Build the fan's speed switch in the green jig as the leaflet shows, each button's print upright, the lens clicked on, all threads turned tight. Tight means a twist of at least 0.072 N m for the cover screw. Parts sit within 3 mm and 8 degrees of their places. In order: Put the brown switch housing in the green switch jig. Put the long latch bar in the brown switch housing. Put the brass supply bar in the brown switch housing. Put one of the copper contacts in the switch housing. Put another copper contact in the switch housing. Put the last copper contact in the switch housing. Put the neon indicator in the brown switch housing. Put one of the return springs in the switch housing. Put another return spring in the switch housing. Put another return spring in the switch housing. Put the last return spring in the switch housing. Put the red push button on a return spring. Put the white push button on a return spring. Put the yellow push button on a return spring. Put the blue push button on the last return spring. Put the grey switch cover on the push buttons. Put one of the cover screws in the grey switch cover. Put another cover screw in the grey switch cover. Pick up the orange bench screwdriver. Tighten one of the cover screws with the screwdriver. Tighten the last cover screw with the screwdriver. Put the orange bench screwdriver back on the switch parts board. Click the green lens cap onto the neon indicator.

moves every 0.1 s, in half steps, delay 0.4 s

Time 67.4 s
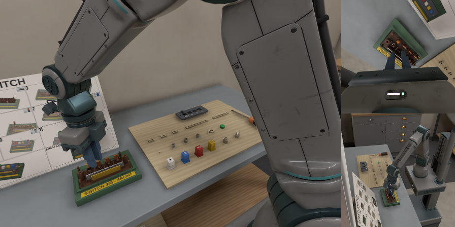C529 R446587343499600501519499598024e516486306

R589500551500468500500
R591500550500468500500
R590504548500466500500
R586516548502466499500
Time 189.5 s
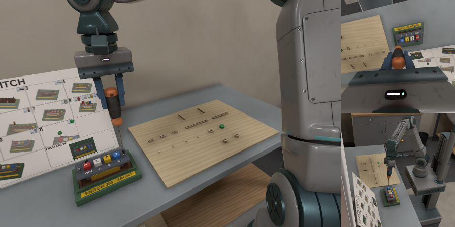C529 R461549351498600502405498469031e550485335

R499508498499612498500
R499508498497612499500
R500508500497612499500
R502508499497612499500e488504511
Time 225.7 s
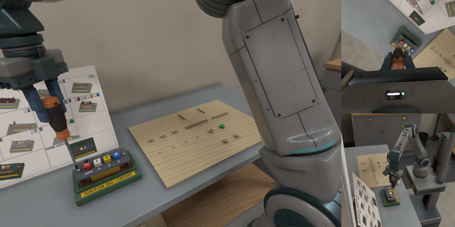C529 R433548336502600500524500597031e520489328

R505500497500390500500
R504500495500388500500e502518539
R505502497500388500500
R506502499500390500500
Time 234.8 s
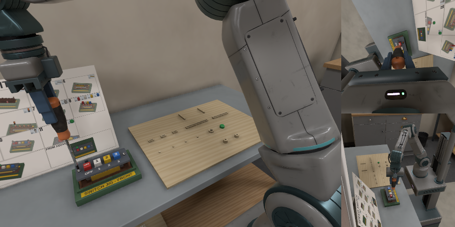C529 R433548336502600501471499596031e521490330

R499512503498594501500
R501512502498598501500
R503512501498598501500e495502494
R501510502498598501500e495502496
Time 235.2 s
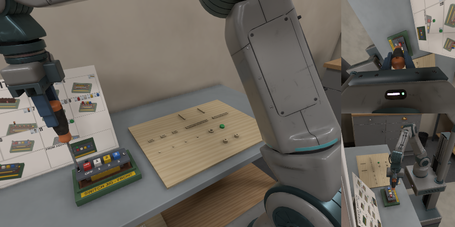C529 R433550336501600502483498598031e522489329

R503510501498598501500e496498493
R502510499500598500500e495498491
R504510498500598500500
R504510500498598501500
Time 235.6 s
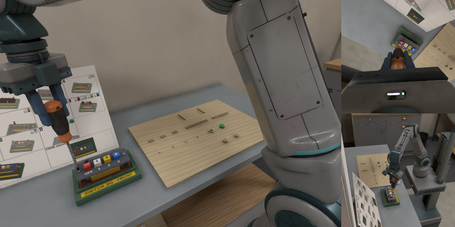C529 R433550336501600500551499586031e521488326

R504510500498598501500
R504510498500592500500
R501510497500558500500
R501510497500522500500
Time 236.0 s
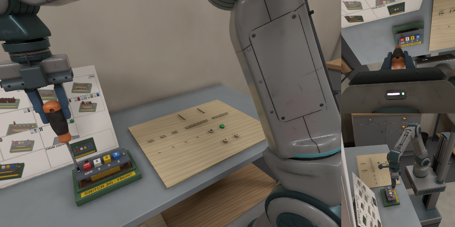C529 R434550337500600499595500531031e521487322

R500510500500506500500
hold
R499510498500500500500
R499506498500492500500
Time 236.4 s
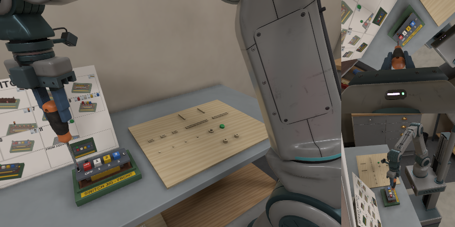C529 R434550337498600499596501473031e522485319

R499500498500486500500
R501486497501490502500
R507472501501494502500
R531472516501494502500
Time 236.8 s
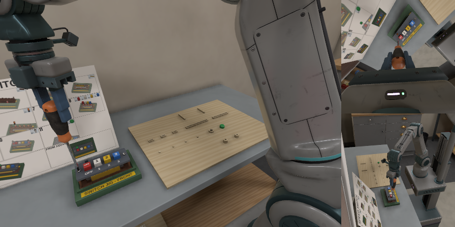C529 R434550337499600498596501472031e522485319

R557482531504492503500
R579492545505490502500
R592496552505488502500
R595500557505486502500
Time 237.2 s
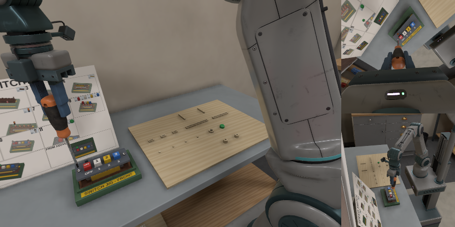C529 R435546337498600499598502479031e523485318

R596502556508486503500
R595502554508488503500
R595500554507488501500
R594500555507486501500
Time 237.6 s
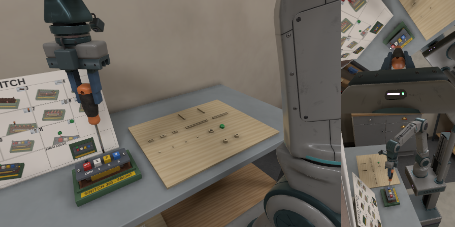C529 R452544348496600502599504487031e535480313

R594502555507486501500
R595502554507488501500
R595502554507488501500
R594502555507486501500
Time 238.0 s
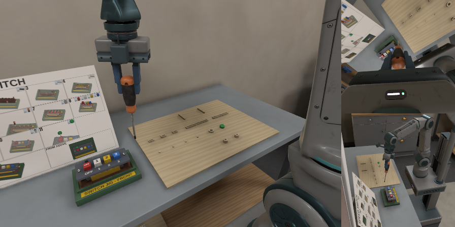C529 R472544361494600507600506497031e545477303

R594502555507486501500
R594502555507488501500
R595502554507488501500
R594502555509486500500
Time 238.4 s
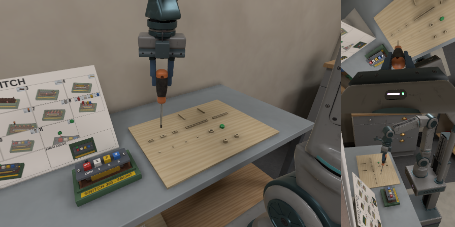C529 R492545373491599512599508508031e551477296

R594502555509486500500
R594502555507488501500
R594502555507488501500
R594504555508488498500
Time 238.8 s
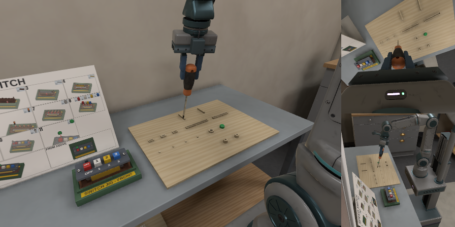C529 R512545386489598516598508518031e553477294

R594504555508488498500
R594502555509488500500
R594504555509486500500
R594510555509486500500
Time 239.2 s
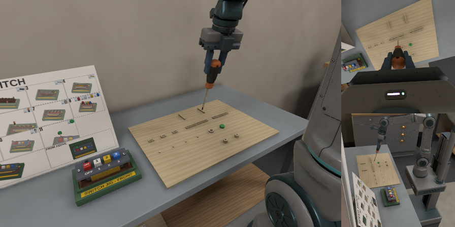C529 R533545399487597520596507528031e554477298

R591520554509488500500
R579546545510488497500
R565568534510488497500
R540576517508490498500
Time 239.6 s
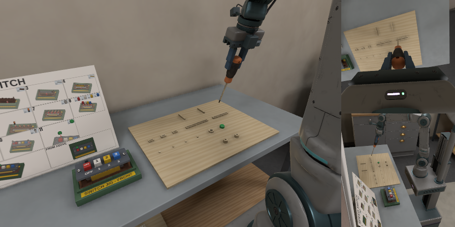C529 R553546411485596524593505538031e555478307

R520568503506492499500
R504540495
hold
hold
